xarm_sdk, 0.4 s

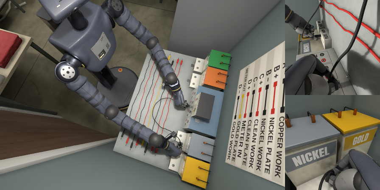R 781 -256 58, 34 48 -81, 83 -56 1, 0, tips 26 48 122, 18 51 125, 7 45 63, -10 42 56, -22 42 51. L 713 -3 50, 80 15 -58, -18 98 0, 0, tips 20 -43 124, 17 -52 125, 7 -45 63, -10 -42 56, -22 -42 51. Base. Camera 573 -276 975, -17 20 -97, 88 48 -5
right.set_servo_cartesian([781.1, -256.5, 58.3, 179.0, -35.7, 56.4])
right.set_gripper_position(0)
right.move_thumb(26.2, 47.8, 122.1)
right.move_index(17.7, 51.1, 125.5)
right.move_middle(6.6, 44.7, 62.8)
right.move_ring(-10.1, 42.1, 56.2)
right.move_little(-21.9, 41.6, 51.1)
left.set_servo_cartesian([713.1, -3.2, 50.2, 179.8, 54.8, -169.6])
left.set_gripper_position(0)
left.move_thumb(19.6, -43.3, 123.9)
left.move_index(16.6, -52.0, 125.2)
left.move_middle(6.5, -44.8, 63.0)
left.move_ring(-9.8, -41.9, 56.2)
left.move_little(-21.8, -41.8, 50.8)
base.move(0.0, 0.0, 0.0)

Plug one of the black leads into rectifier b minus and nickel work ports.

right.set_servo_cartesian([775.8, -263.4, 55.2, 180.0, -35.2, 55.5])
right.move_thumb(15.3, 32.8, 124.0)
right.move_index(15.5, 61.4, 125.5)
right.move_middle(6.6, 41.7, 72.2)
right.move_ring(-10.0, 40.2, 64.3)
right.move_little(-20.9, 38.4, 57.2)
left.set_servo_cartesian([716.2, -4.2, 57.1, 180.2, 55.3, -169.2])
left.move_thumb(19.3, -40.6, 124.1)
left.move_index(16.7, -54.6, 125.6)
left.move_middle(6.5, -44.2, 63.2)
left.move_ring(-9.9, -41.5, 56.9)
left.move_little(-21.8, -41.9, 51.7)
